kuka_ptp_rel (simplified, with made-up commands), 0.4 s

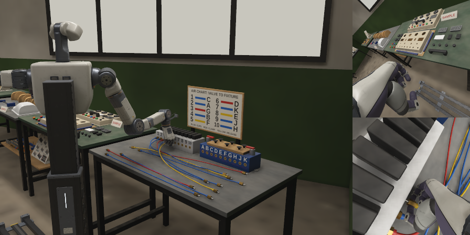R joints 8 23 38 76 5 -96 108, 389 -602 31, 46 21 -86, -73 -47 -50, 2, tips 18 34 106, 19 57 108, 6 45 62, -10 44 55, -22 42 51. L joints 89 68 -94 127 54 -69 66, 502 253 317, 0 0 -100, -100 0 0, 15, tips 17 -25 106, 17 -68 107, 6 -44 74, -10 -40 66, -21 -39 60. Torso joints 884. Base. Camera -1789 -329 728, 96 -15 -22, -15 -99 0

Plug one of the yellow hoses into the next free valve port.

R: PTP_REL {A1 0.51, A2 0.19, A3 -0.12, A4 -0.77, A5 -0.22, A6 -0.48, A7 0.30}
R: GRIP(0.0)
L: PTP_REL {A1 0.00, A2 -0.05, A3 0.00, A4 -0.03, A5 0.00, A6 -0.02, A7 0.02}
L: GRIP(16.1)
